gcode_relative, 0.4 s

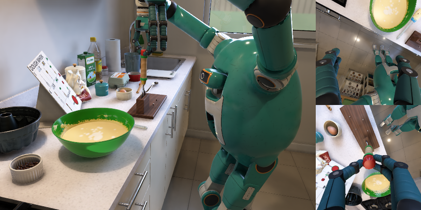R 412 -146 294, 1 0 -100, -71 71 -1, 19, tips 0 -18 144, 12 19 146, -12 16 146. L 424 279 400, 0 1 -100, 0 -100 -1, 126, tips 0 75 145, 12 -74 147, -12 -74 147. Base. Camera 522 978 497, -15 -92 -37, -99 15 2

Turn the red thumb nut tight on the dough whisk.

T1 G91 G1 X-2.0 Y-0.3 Z0.8 A0.4 B-0.1 C-49.9 S3.8
